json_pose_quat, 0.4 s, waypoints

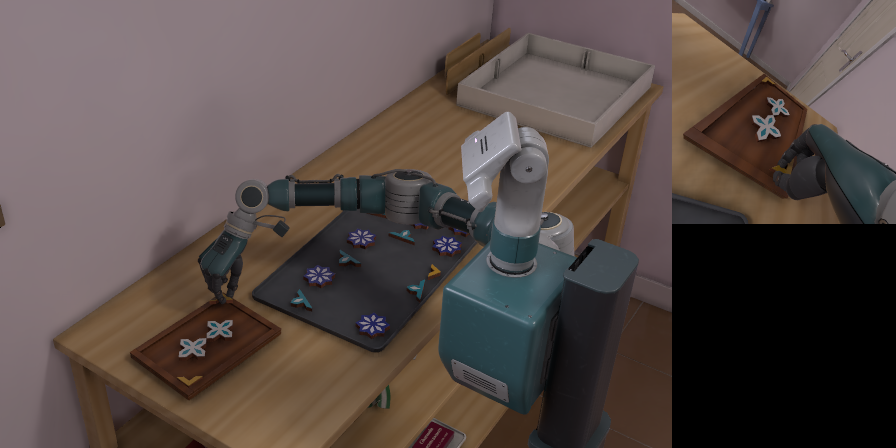R 654 53 882, 0 1 -100, 10 100 1, 0, tips 15 38 124, 16 57 125, 7 45 63, -10 42 56, -22 42 51. Base. Camera -396 1088 2091, 48 -66 -58, -81 -59 0
{"arm": {"position": [0.654, 0.053, 0.882], "rotation": [0.001, 0.049, 0.999, 0.007], "gripper": 0.000, "thumb": [0.015, 0.038, 0.124], "index": [0.016, 0.057, 0.125], "middle": [0.007, 0.045, 0.063], "ring": [-0.010, 0.042, 0.056], "little": [-0.022, 0.042, 0.051]}, "base": [0.000, 0.000, 0.000]}

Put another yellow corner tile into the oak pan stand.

{"arm": {"position": [0.653, 0.053, 0.876], "rotation": [0.002, 0.072, 0.997, 0.012], "thumb": [0.016, 0.049, 0.121], "index": [0.017, 0.046, 0.121], "middle": [0.006, 0.045, 0.063], "ring": [-0.011, 0.042, 0.056], "little": [-0.021, 0.041, 0.051]}}
